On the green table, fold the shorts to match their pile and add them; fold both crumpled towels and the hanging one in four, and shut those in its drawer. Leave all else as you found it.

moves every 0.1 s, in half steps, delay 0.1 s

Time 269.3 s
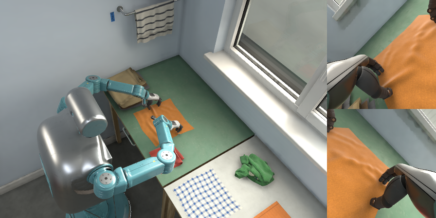C551 R528854483500600500585500553047t515514625i521575625m504577625e515790398 L496854535500600500415500447044t515482624i522423625m504423625e403801531

Rt500510500i500488500m500488500 Lt500491500i500511500m500512500
Rt500510500i500495500m500489500 Lt500491500i500511500m500511500
Rt500510500i500495500m500495500 Lt500492500i500505500m500505500
Rt500503500m500499500 Lt500497500i500505500m500504500
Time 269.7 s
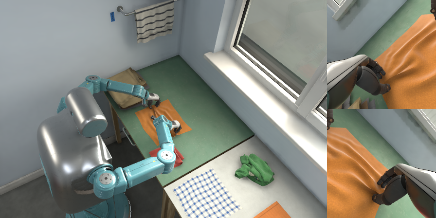C551 R528854483500600500585500553026t515524625i521565625m504564625e515790398 L496854535500600500415500447023t515473625i522434625m504435625e403801531

Rt501512497i499489498m500496499 Lt500496500
Rt502522492i499483494m500491497 Lt500493498i499506499m500503499
Rt502522492i499484494m500491497 Lt501483495i499511497m500506498
Rt501512496i500492497 Lt502481494i499512496m500507498
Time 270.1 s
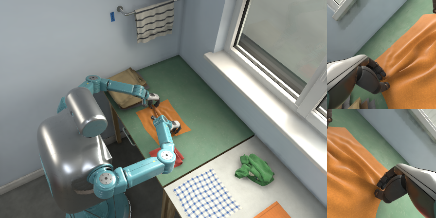C551 R528854483500600500585500553002t516538621i521553622m504558623e515790398 L496854535500600500415500447010t516465623i521440624m504439624e403801531

Rt501505499i500495499m500498500 Lt501490497i500507498m500504499
Rt501503500i500496500 Lt500499500i500502500
Rt500500501i500498500m500499501 Lt499502501i500500501m500500501
Rt500499501i500499500 Lt499504502i500499501
Rt500498501i500499501m500499501
